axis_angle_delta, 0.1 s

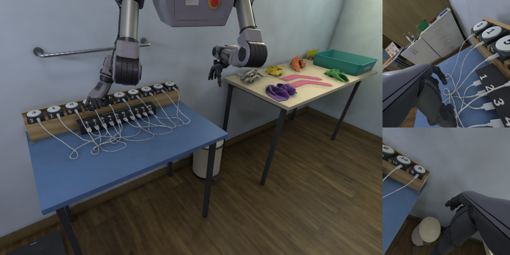R 190 -250 205, 0 0 -100, 100 0 0, 96, tips 15 -12 123, 26 105 124, 5 106 125, -16 106 122, -40 102 103. L 111 413 165, 0 -7 -100, 48 -87 6, 29, tips 15 -17 109, 24 -78 111, 5 -44 74, -11 -40 65, -27 -38 59. Base. Camera -948 399 695, 77 -34 -54, -38 -92 4

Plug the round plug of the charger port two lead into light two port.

right position: 0.0 0.0 0.0; rotation: -0.85 -0.50 -0.18 0.1
left position: -4.0 -1.0 1.2; rotation: -0.73 0.61 0.31 0.2; gripper: 3.1; thumb: 0.0 0.3 0.1; index: 0.0 -0.1 0.0; middle: 0.0 0.0 0.0; ring: 0.0 0.0 0.1; little: 0.0 0.0 0.0
